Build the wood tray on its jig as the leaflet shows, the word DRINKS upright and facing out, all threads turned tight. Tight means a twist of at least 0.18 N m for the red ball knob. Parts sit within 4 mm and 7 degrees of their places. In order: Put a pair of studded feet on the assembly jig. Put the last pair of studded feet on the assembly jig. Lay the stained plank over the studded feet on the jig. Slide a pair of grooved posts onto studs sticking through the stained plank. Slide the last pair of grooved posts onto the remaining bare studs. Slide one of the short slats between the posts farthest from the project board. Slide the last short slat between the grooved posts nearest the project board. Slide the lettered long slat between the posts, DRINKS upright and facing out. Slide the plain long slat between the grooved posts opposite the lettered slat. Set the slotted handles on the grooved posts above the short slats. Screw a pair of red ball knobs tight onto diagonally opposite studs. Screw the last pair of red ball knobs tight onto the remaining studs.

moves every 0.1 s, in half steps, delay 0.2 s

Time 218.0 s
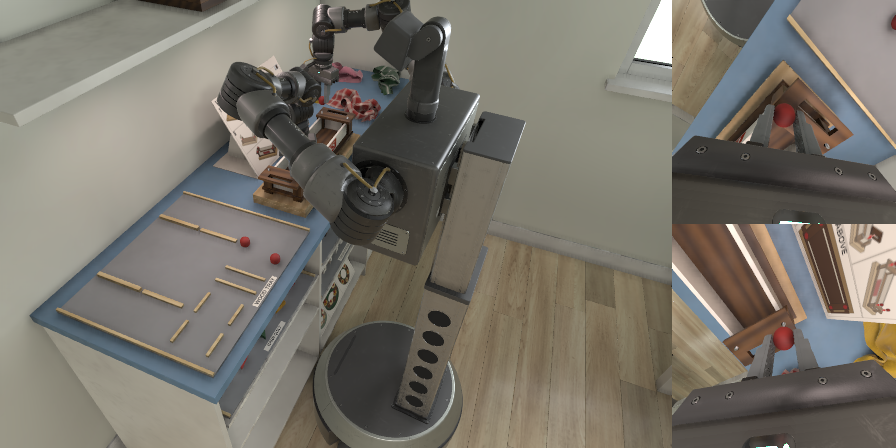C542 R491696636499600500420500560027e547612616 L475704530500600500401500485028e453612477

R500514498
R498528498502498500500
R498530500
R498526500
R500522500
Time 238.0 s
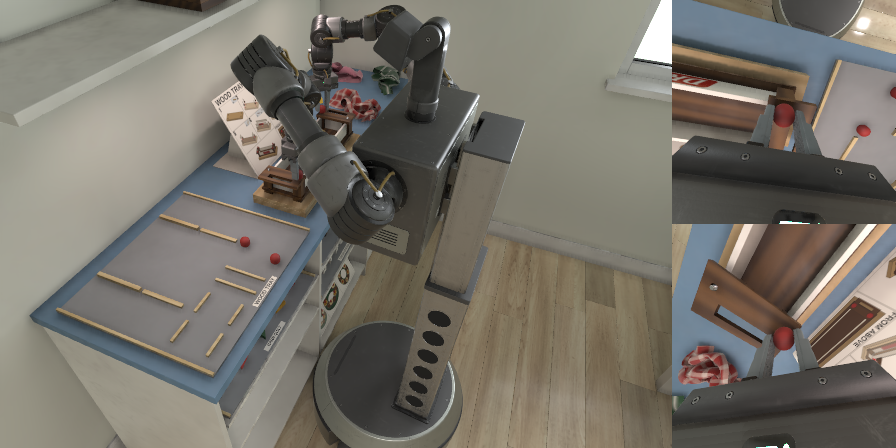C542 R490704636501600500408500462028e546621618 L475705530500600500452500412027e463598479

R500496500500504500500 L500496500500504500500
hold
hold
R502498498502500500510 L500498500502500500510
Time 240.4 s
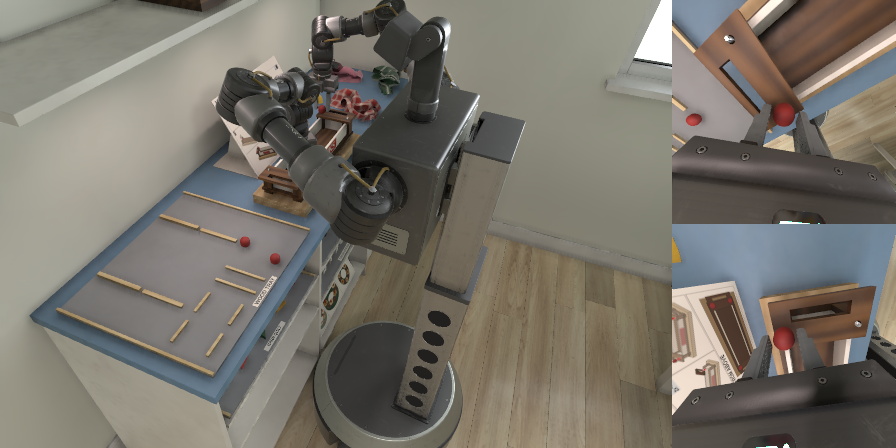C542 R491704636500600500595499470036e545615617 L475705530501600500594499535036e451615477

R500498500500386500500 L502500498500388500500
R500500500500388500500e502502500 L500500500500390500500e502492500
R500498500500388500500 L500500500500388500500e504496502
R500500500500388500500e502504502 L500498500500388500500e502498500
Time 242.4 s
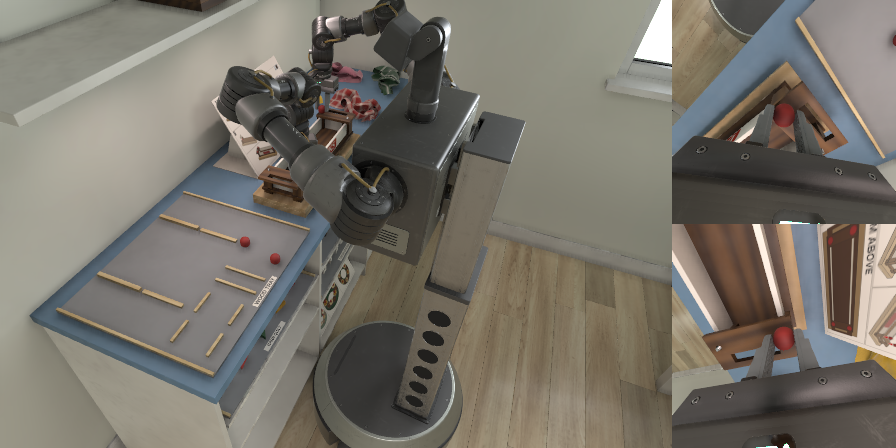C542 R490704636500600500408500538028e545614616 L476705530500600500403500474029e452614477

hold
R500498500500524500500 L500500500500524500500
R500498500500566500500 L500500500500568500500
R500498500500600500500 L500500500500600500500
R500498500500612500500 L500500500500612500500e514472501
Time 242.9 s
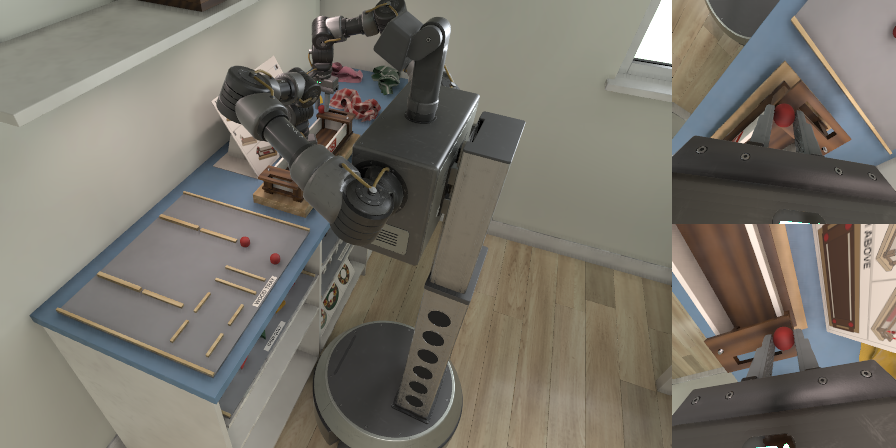C542 R490704636500600500410500544028e545614616 L476705530500600500402500480028e452614477

R500498498500612502500 L500500498502612500500
R500498498500612502500 L502500498502612500500
R500498500500614502500 L502500500500612500500e520472504
R500498500500614500500e502508502 L502500500500614500500
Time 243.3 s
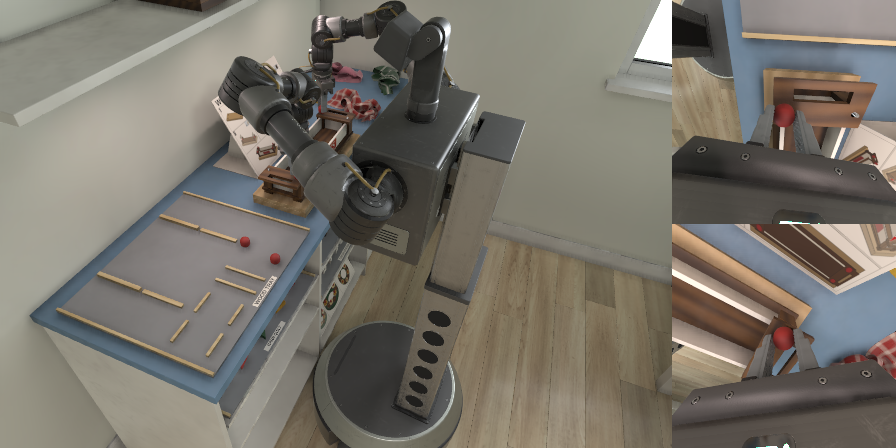C542 R490704636500600500464500593028e546618618 L475705530500600500415500553028e454609477

R500498500500614500500e500500500 L500500500502614500500
R500498500500612500500 L500500500502614500500
R500498500500612500500e502498500 L500500500502614500500e508490501
R500498500500614500500 L500500500502614500500
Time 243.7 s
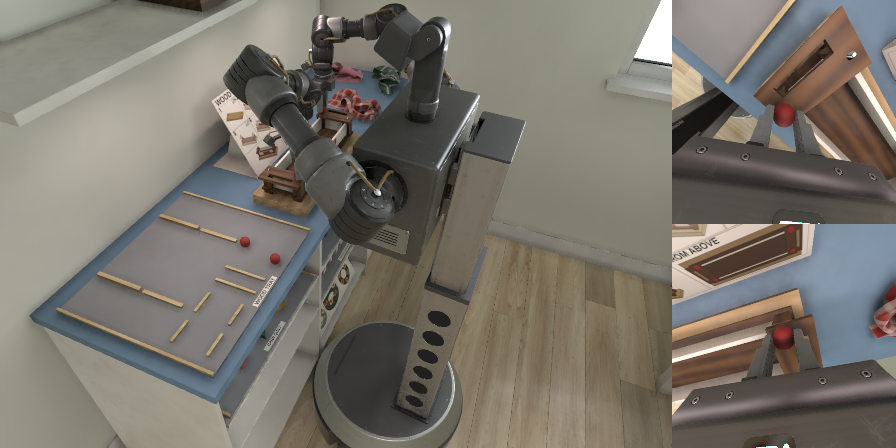C542 R490704636500600500552500585028e547620618 L476705530501600500490500599028e458603478

R500498500502614500500e502496500 L500500500502612500500e500500500
R500498500502614500500e502494500 L502500500502612500500e498504500
R500498500502612500500 L502500500500612500500e496504500
R500498500500612500500e500498500 L502500500500612500500e498500498
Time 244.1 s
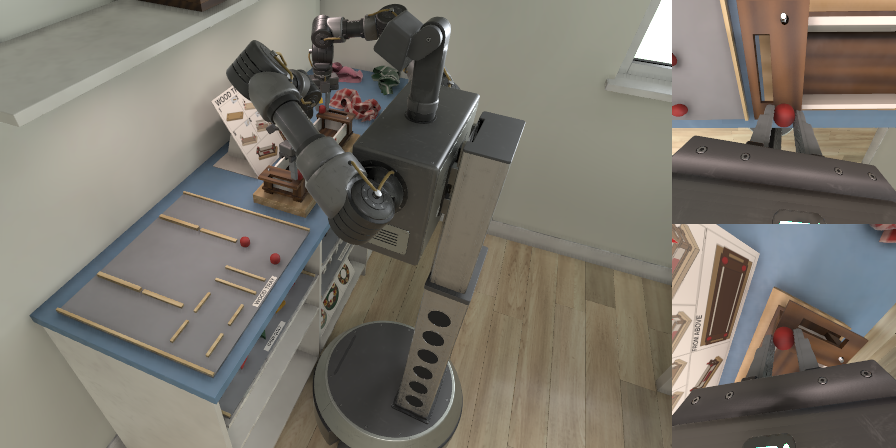C542 R490704636500600500598500520028e547620618 L475705530500600500566500575028e460601478

R500498500500612502500 L500500500500612498500e498498498
R500498500502612502500e502498500 L500498500500612498500e496502496
R500498500502612502500e500496498 L502498498500614498500e498500498
R500498500502614500500 L502498498500614500500e496502498
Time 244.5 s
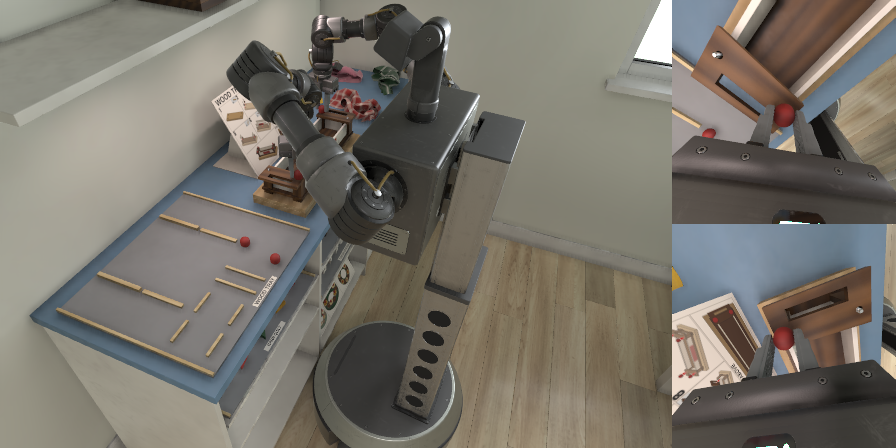C542 R491704636500600500582500443028e547620618 L475705530500600500600500505028e460601479

R500498500502614500500e500500500 L502498498500614500500
R500498500502614502500e502498500 L500498500500614498500e498500500
R500498500502612502500e502498500 L500498500500612498500e494504497
R500498500502614500500e500496500 L500498500500612500500e496502498
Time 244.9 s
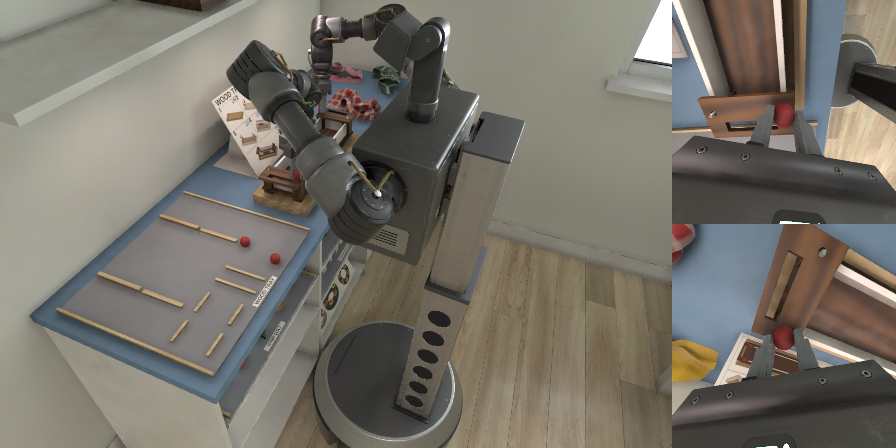C542 R490705636501600501515500401028e546620618 L475705530500600500571500430028e460601479

R500498500502614500500 L502498500500614500500e498502500
R502498500502614500500e500500500 L502498500500614500500
R502498500500614502500e502498500 L502498500500614500500
R502498500500612500500 L502498498502614500500
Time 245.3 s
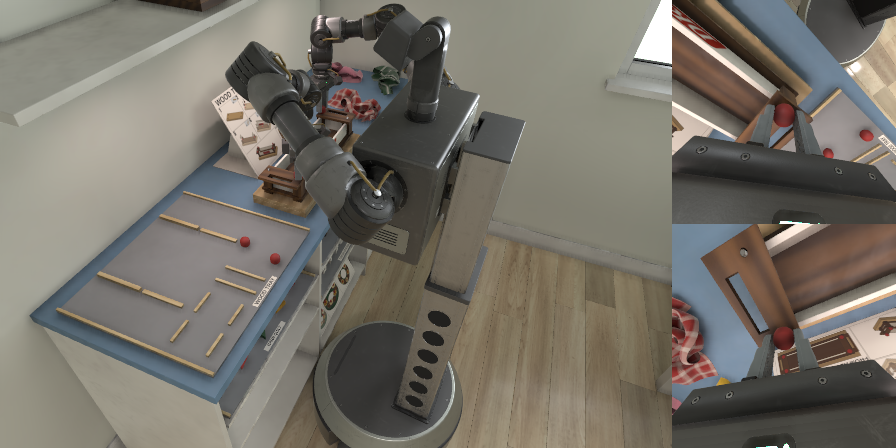C542 R490705636501600501446501416028e546620618 L475705530500600500509500400028e459601478

R502498500500588500500 L500498500502590500500
R500498500502546500500 L500498500500546500500
R500498498502514500500
hold
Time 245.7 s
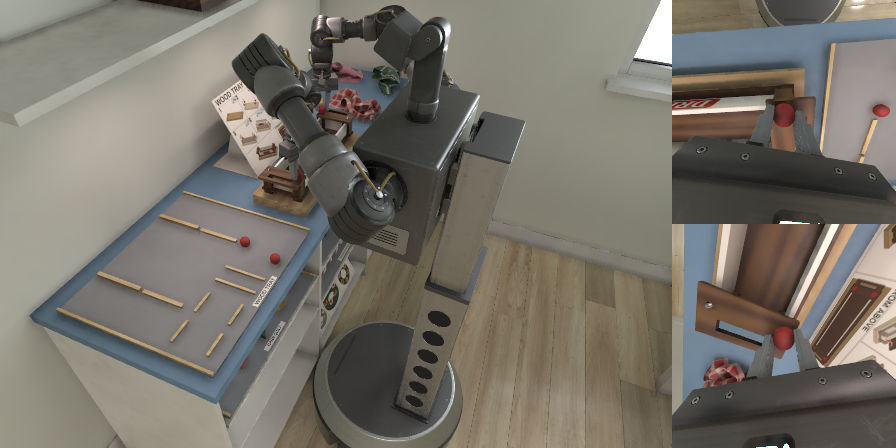C542 R490705636501600500402500479028e546621618 L475705530500600500435500424028e463598479

hold
R502498500500500500510 L502498498500500500510
R502498500500500500508 L502498498500500500508
hold
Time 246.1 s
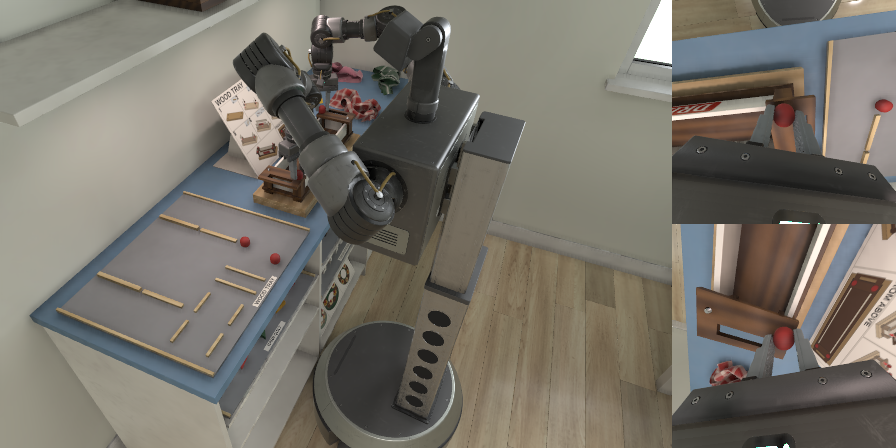C542 R490705636501600501402501481028e546621619 L475705530500600500434500425028e464597479

hold
hold
hold
R500498498500492500500 L500500500500492500500
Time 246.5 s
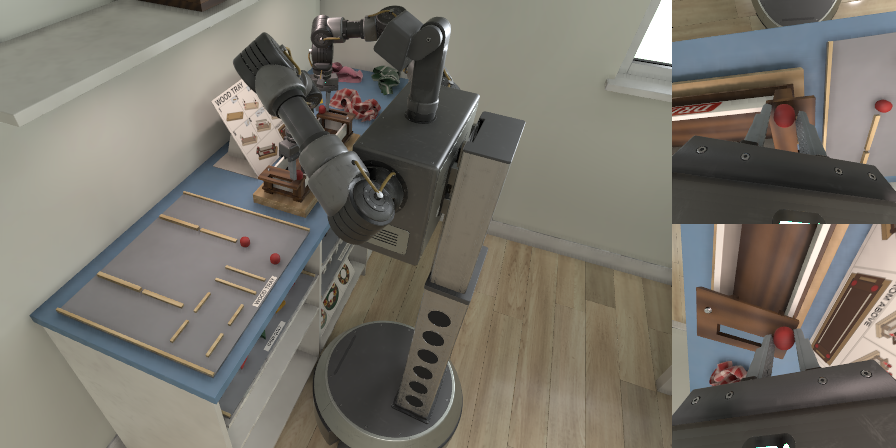C542 R491705636500600500402500481035e547621619 L476705530500600500434500425036e464597479

R498500498500454500500 L498500500500454500500
R500500500500414500500e494484495 L498500500500414500500
R500500500500390498500 L500500500500392500500
R498498498500386498500 L500500500502388500500
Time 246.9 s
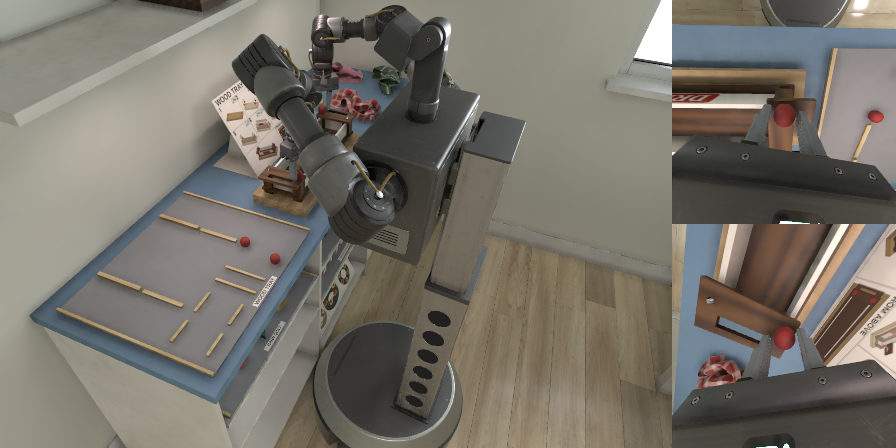C542 R491704636500600500408500461036e547621619 L476705530500600500451500413036e463598479

R498500498498386500500 L500500498502386500500
R500500500498388500500e498484496 L500500498500386500500
R500500500500386500500 L500500500500386500500
R500498500500386500500 L500502500500388500500
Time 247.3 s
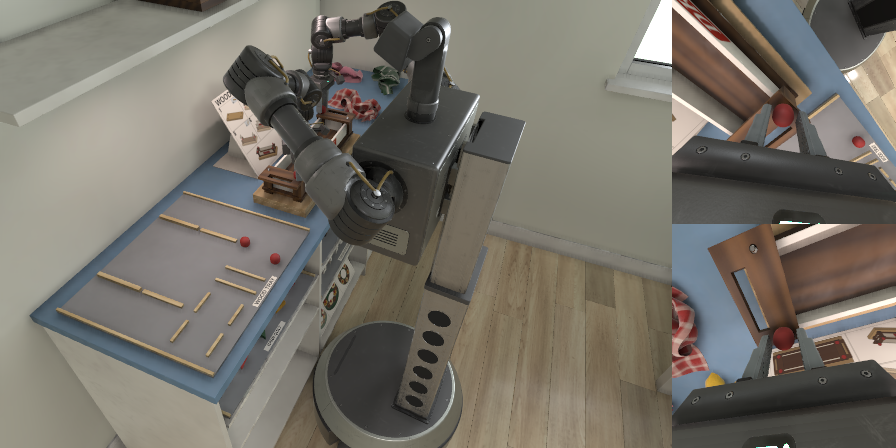C542 R490705636501600500465500406036e546618618 L476705529500600500529500404036e458603478

R500498500500386500500 L500502500500386500500
R500500500500388500500e500502500 L500500500500388500500
R500500498500386498500 L500500500500386500500
R502500500500386498500e498500500 L500500500500386500500
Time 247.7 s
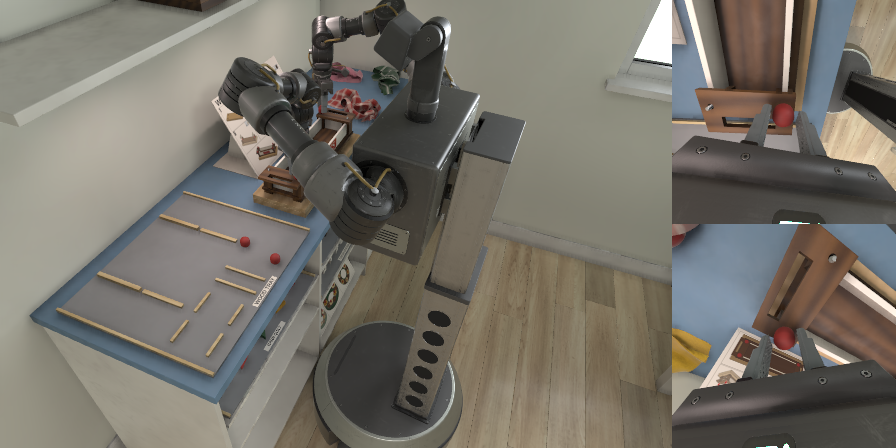C542 R490704636500600500545500411036e545615617 L476705530500600500590500456036e454609478

R500498500500386500500e500502502 L500498500500386500500e494512499
R500500500498386500500 L500500498500386500500e498504500
R500500500500386500500e500506502 L502500498500386500500
R500498500500386500500 L502500500500388500500e500500500
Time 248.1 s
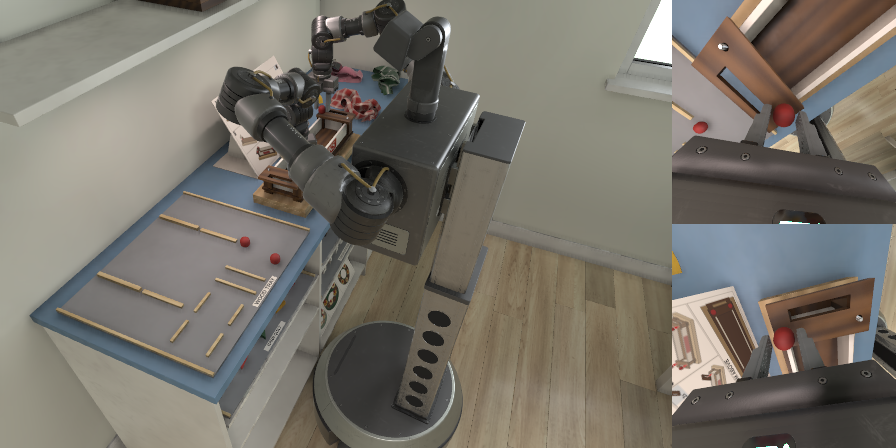C542 R490704636501600500592500462036e545615617 L475705530500600500597500526036e452614477

R500500498500386500500e502502500 L500500500500386500500e502498502
R500500498500386500500 L500500500500386500500e504492500
R502500500500386500500e500504502 L500500498500388500500
R500498500500386500500 L500498498500388500500e500498500
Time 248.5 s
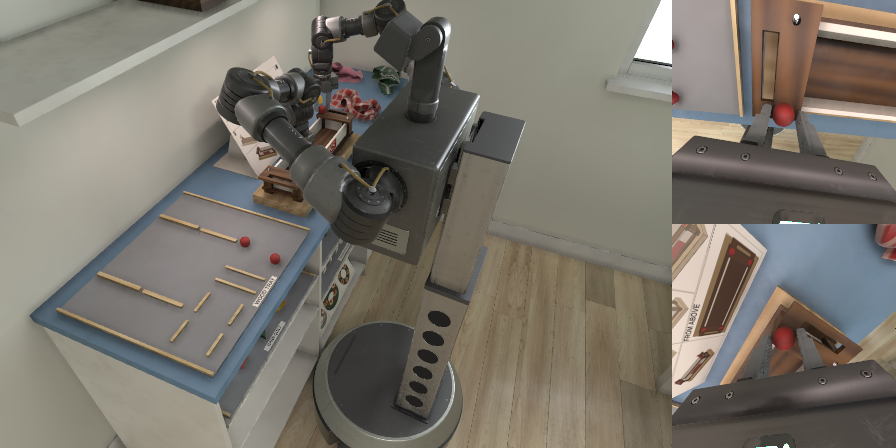C542 R490705636500600500586499551036e545615617 L476705530500600500538500593036e451615477

R500500500498386498500e498502500 L500500500500386500500
R500500498498386498500 L500500500500386500500e504498502
R500500500500386500500e502504500 L500500500500386498500e502498502
R500498500500386500500 L500498498500388498500e502490498
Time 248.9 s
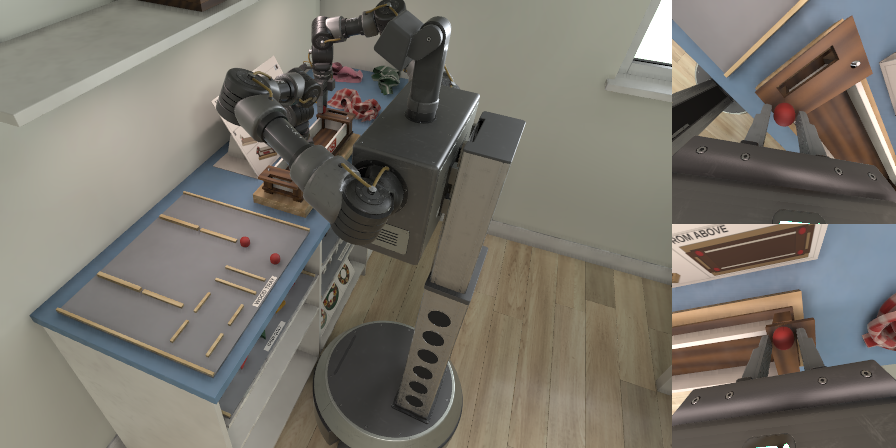C542 R491705636501600500532499595036e545615617 L476705530500600500469500595036e451615477

R500498500500386500500e500500500 L500500498500386500500
R500498498498394500500e502506502 L500500498500394500500e500504502
R500500500498434500500 L500500500500432500500
R500500500500474500500
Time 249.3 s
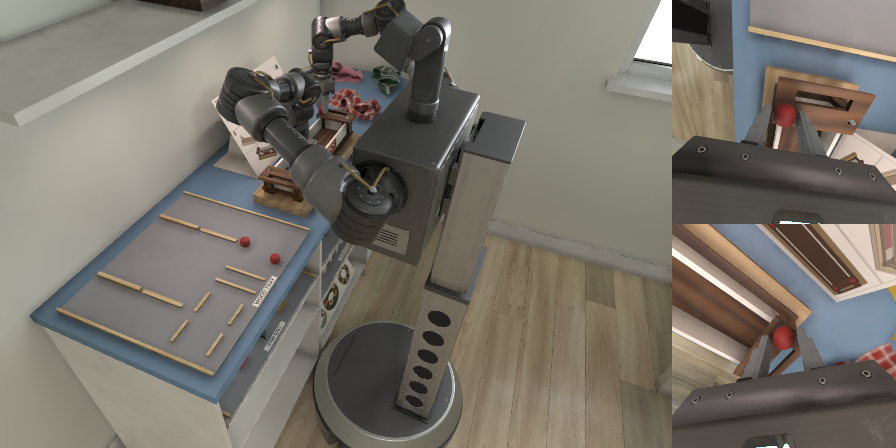C542 R491704636501600501443500583036e545615617 L476705529500600500405500533036e451615477

hold
R500498498500500500464 L500500498500500500464
hold
R500500500
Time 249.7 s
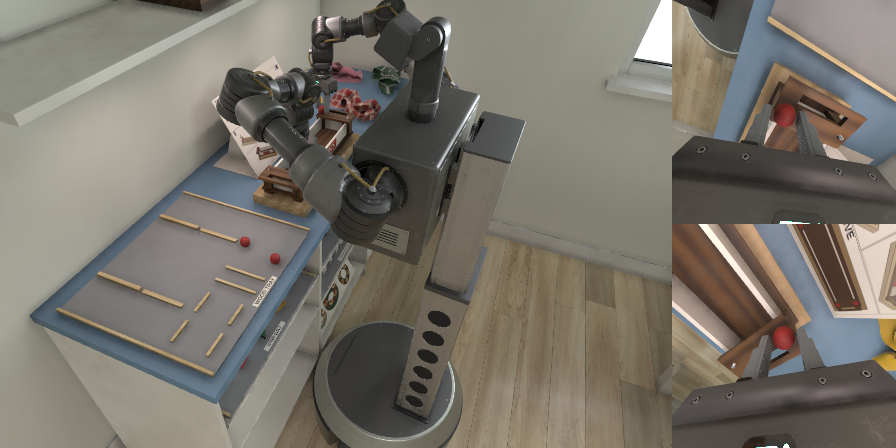C542 R491705636501600500428500569036e545615617 L476705530500600500401500513036e451615477

hold
hold
hold
R500500500500508500500 L500500500500508500500
R500500500500544500500 L500500500500544500500
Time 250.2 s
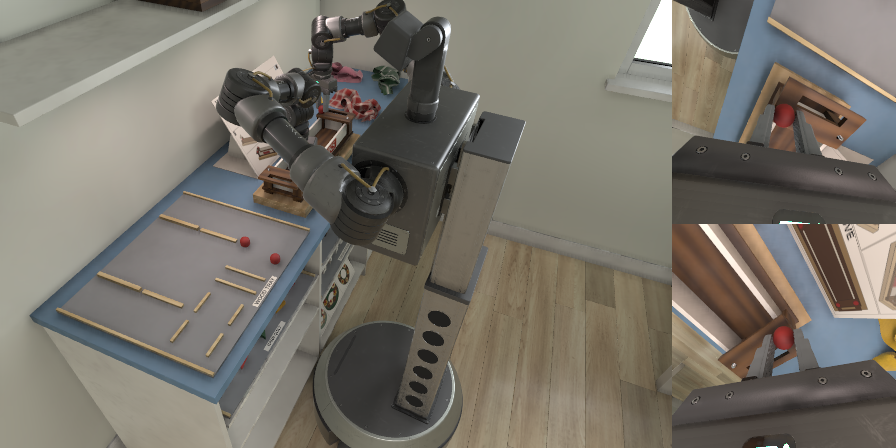C542 R491704636501600500428500569028e545615617 L475705529500600500401500513027e451615477

R500500500500584500500 L502500500500582500500e510478501
R500500500502604500500 L502500500500604500500
R500500500502608500500 L502500500500608500500
R500500500502608502500 L500500500500608500500
